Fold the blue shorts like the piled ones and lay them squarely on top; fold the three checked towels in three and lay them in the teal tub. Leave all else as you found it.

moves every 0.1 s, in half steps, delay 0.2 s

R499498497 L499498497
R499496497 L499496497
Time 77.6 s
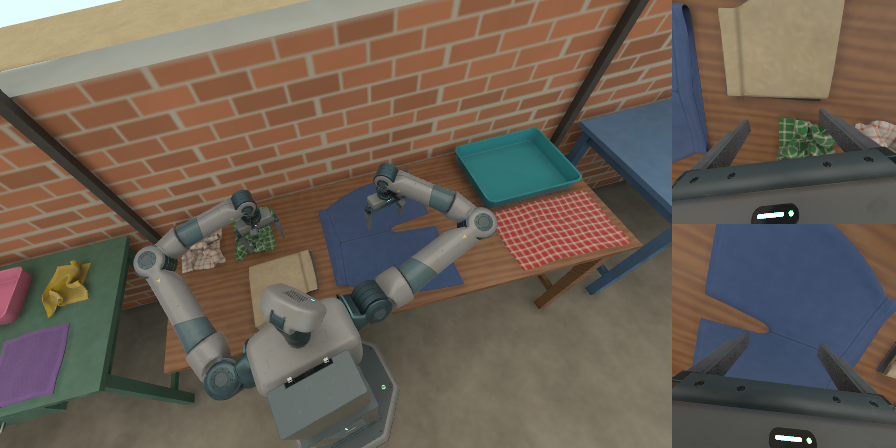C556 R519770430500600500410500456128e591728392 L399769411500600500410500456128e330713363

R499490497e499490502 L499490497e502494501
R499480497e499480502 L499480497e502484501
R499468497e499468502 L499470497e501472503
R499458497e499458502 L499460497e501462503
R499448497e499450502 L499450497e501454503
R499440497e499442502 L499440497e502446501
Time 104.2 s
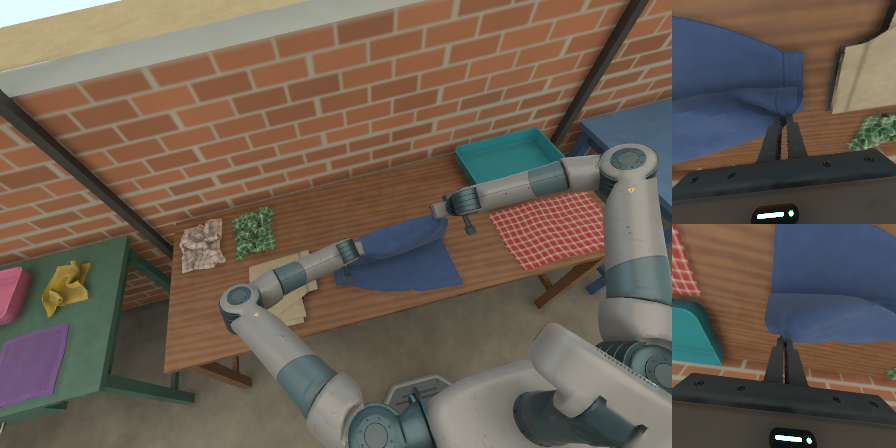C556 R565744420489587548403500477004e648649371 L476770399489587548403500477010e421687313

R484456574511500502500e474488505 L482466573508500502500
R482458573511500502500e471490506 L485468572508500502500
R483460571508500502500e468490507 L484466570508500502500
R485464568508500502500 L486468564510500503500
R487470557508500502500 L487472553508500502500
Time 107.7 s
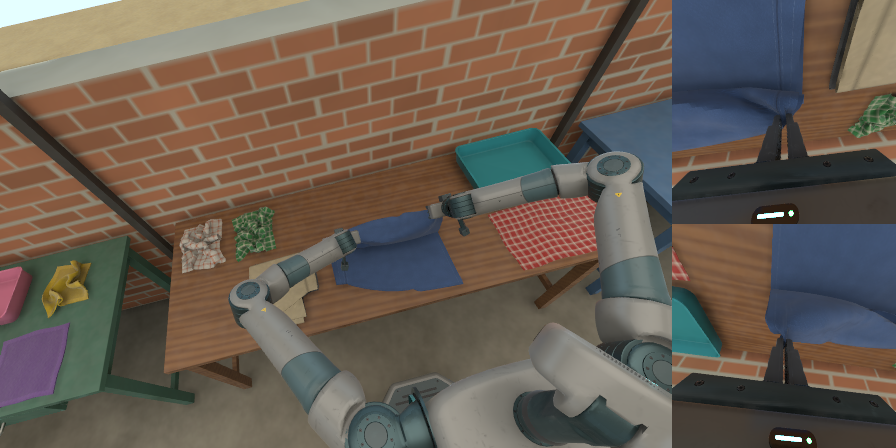C556 R564755423487582556403500477004e647659373 L473773411487582556403500477010e425691316

R513554447 L507530469
R512550449 L507528472
R509542457 L507522476
R509532466 L505518480
R505518480
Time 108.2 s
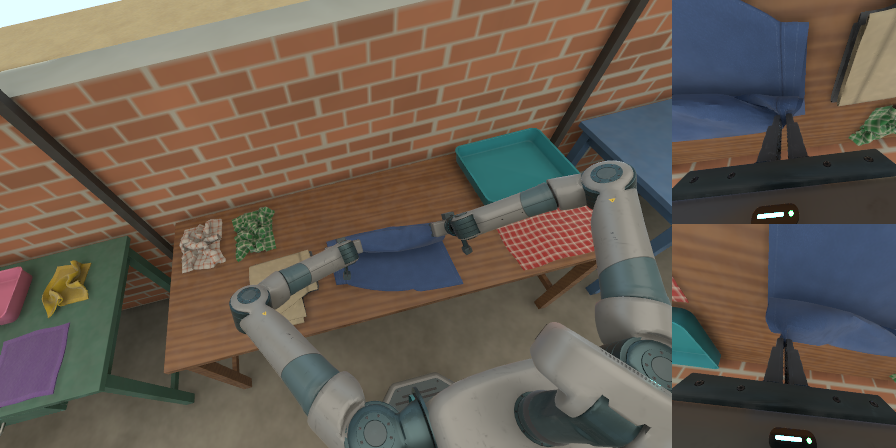C556 R566764415487582556403500477004e649666373 L475779406487582555403500477010e424694314

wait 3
L501498498
hold
hold
R502506492 L501502494
R505514484 L502506489
R506528474 L503512483
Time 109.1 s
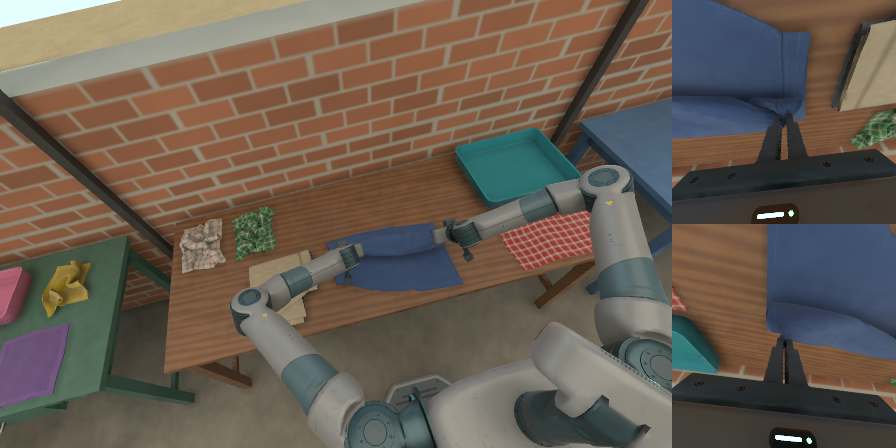C556 R567767412487582556403500477004e649668373 L475781404487582555403500477010e424695314

R509534466 L505516480
R510540459 L505518475
R510544455 L506520474
R512544452 L506518474
R513544450 L506518474
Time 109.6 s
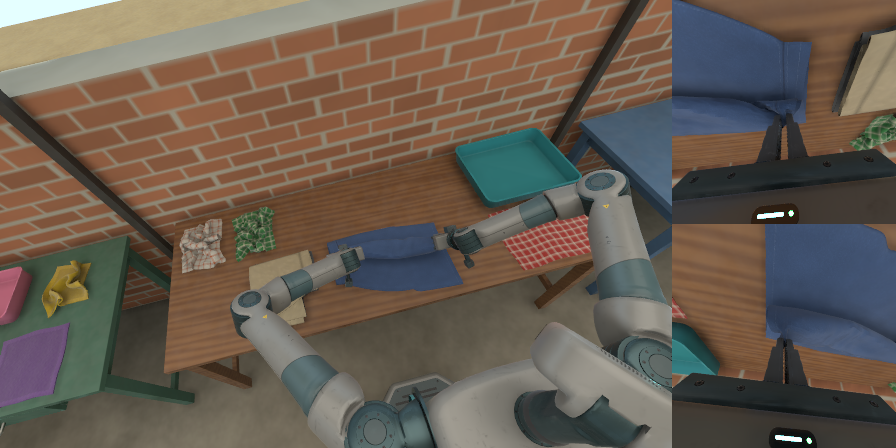C556 R568773407487582555403500477004e650675372 L476784401487582555403500477010e424698312

R512542449 L506518474
R513540447e498538496 L507518472
R513538447e500538496 L506516471
R512536444e500536496 L506516471
R513534443e501538494 L506514471
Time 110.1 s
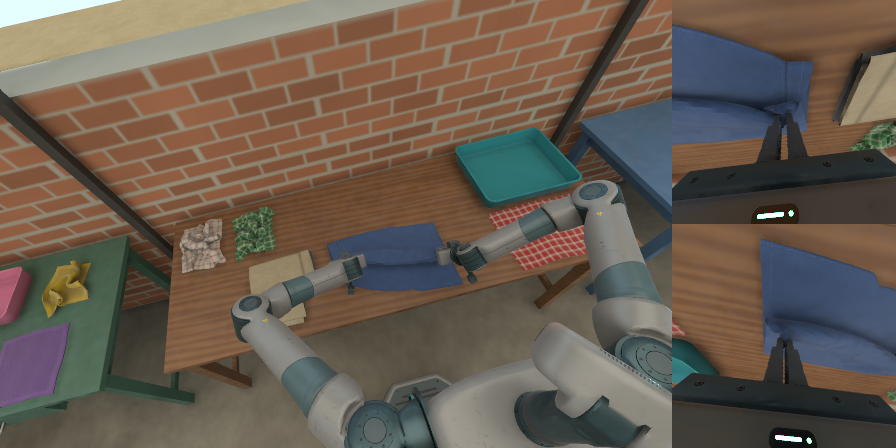C556 R571783396487582556403500477004e651683371 L477788396487582555403500477010e423701310

R514532441e502538492 L507514469
R515528444e502536492 L506512471
R514526445e502534492 L506510474
R511520453e499526495 L506506478
R509516461 L505504484
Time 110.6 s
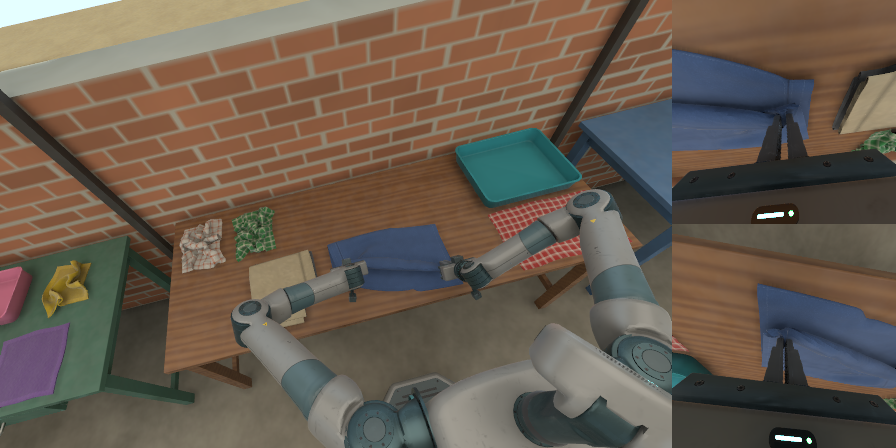C556 R573789386487582556403500477004e651690370 L478791390487582555403500477010e422703308

R505508475 L503502488
hold
hold
hold
hold
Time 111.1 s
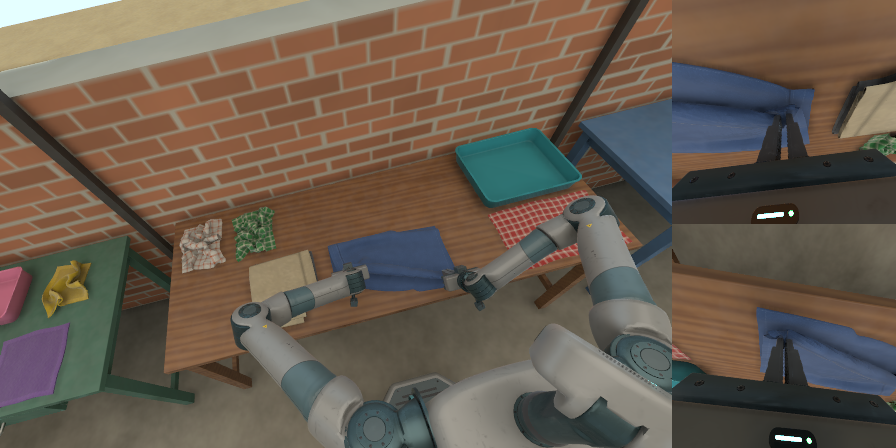C556 R575792380487582556403500477004e651693369 L479792388487582555403500477010e422704307

hold
R505498499500500500508e509504496 L497498498500498500510
R510498499498500499527e518506492 L491496495498498499524e498490503
R516496496494500499500 L488494488496500500500
R519490491490500497514 L489490479492500498511
R522482478486500496500 L493484465488500497500
R521474464480500495500 L497476454483500497500
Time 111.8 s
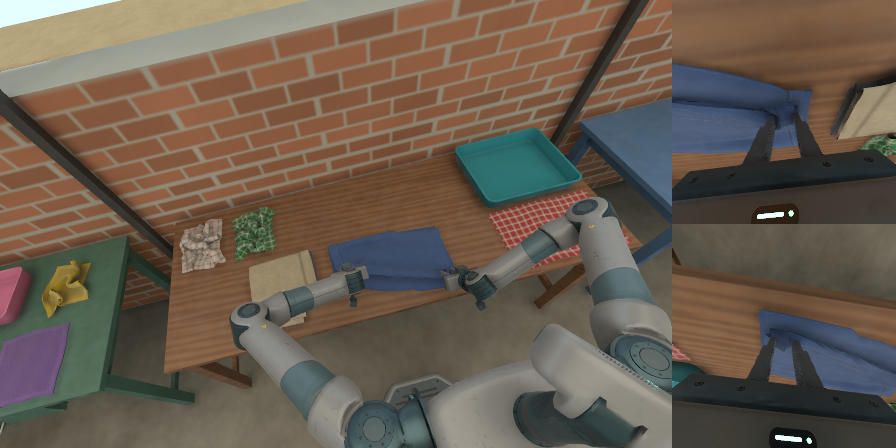C556 R576792380487583554403500477044e655693368 L478792387487583554403500477044e421702307

R517466459477500496500 L503466448481500496500
R514458462475500495505 L506458450480500495505
R508450470475500495500 L506450459480500495500
R506446478477500496500 L505446468478500494500
R503444488480500495500 L504444481478500494500
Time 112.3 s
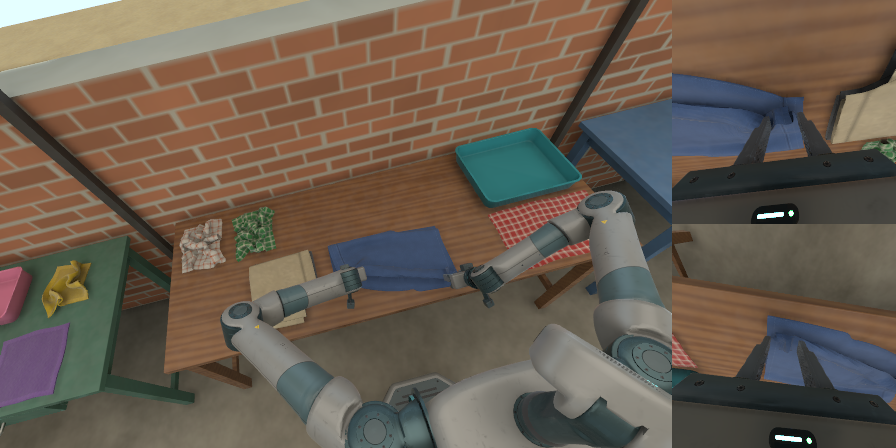C556 R580786374490590542403500477050e658684369 L477786378489589544403500477050e417696305

R501446494481500496500 L503444490480500495500
R499446502484500495500 L502446497481500496500
R498448508486500496500e495442504 L502448497483500497500
R497456510e495450504 L501456498485500498500
R497464510492500498500 L502464497488500497500
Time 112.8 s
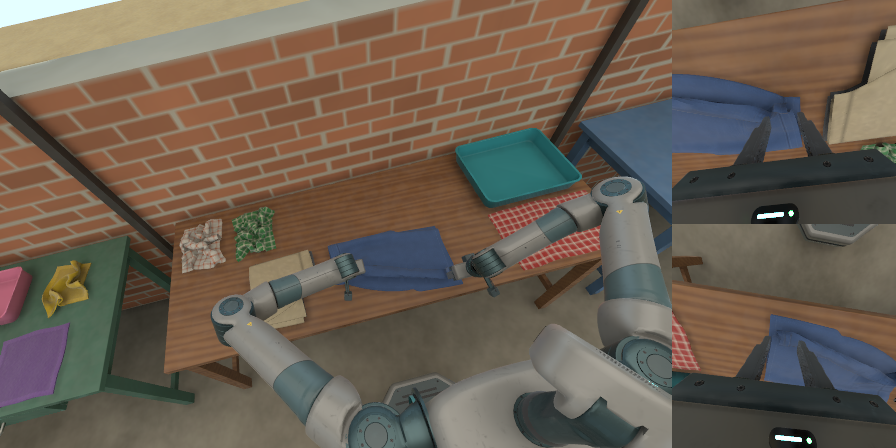C556 R580775372493595529403500477050e659672369 L478776375493595532403500477050e416687307

R499478506 L501476498
hold
hold
hold
hold
